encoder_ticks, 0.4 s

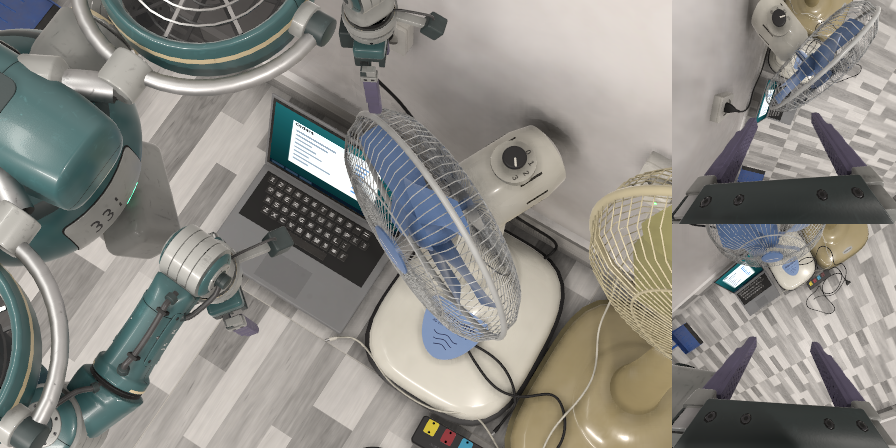R joints 91 13 -72 99 95 -101 -145, 296 4 860, -1 11 -99, 78 -61 -8, 80. L joints 29 95 -32 116 92 -81 -131, 265 371 778, 7 -2 -100, 43 -90 5, 80. Torso joints 385. Camera 643 -178 2172, -21 23 -95, 84 54 -6
3087,2199,1225,3169,3131,898,394,80,2373,3132,1684,3365,3100,1130,555,80,385

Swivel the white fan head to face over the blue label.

3086,2200,1225,3170,3132,898,395,80,2360,3129,1656,3317,3054,1252,488,42,385
